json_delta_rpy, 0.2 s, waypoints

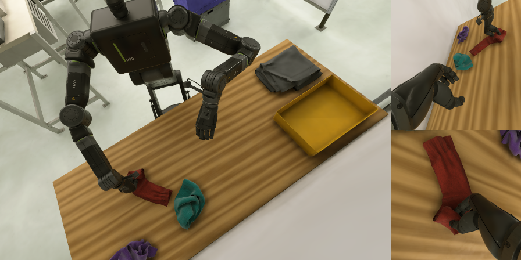R 543 -196 832, -64 -2 -77, 77 3 -64, 4, tips 15 33 125, 22 51 126, 4 52 126, -13 47 122, -28 49 109. L 464 228 1068, 0 0 -100, -85 53 0, 45, tips 15 -17 125, 21 -77 125, 4 -77 125, -13 -76 121, -27 -79 109. Base. Camera 793 225 1786, -42 -5 -91, 18 97 -14

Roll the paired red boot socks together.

{"right": {"position": {"x": 2.5, "y": 0.0, "z": -0.7}, "rotation": {"roll": -0.1, "pitch": -3.1, "yaw": 0.0}, "thumb": {"thumb_x": 1.0, "thumb_y": 0.0, "thumb_z": -1.0}, "index": {"index_x": -1.0, "index_y": 9.0, "index_z": 1.0}, "middle": {"middle_x": 0.0, "middle_y": 11.0, "middle_z": 0.0}, "ring": {"ring_x": -1.0, "ring_y": 17.0, "ring_z": 2.0}, "little": {"little_x": -3.0, "little_y": 15.0, "little_z": 2.0}}, "left": {"position": {"x": -0.1, "y": -0.1, "z": 0.1}, "grip": 0.46, "thumb": {"thumb_x": 0.1, "thumb_y": 0.2, "thumb_z": -0.4}, "index": {"index_x": 0.0, "index_y": 0.7, "index_z": -0.1}, "middle": {"middle_x": 0.2, "middle_y": -0.8, "middle_z": 0.4}, "ring": {"ring_x": -0.2, "ring_y": -0.5, "ring_z": 0.2}, "little": {"little_x": -0.2, "little_y": 0.0, "little_z": 0.4}}, "base": {"forward": 0.0, "left": 0.1, "turn_left": 0.0}}
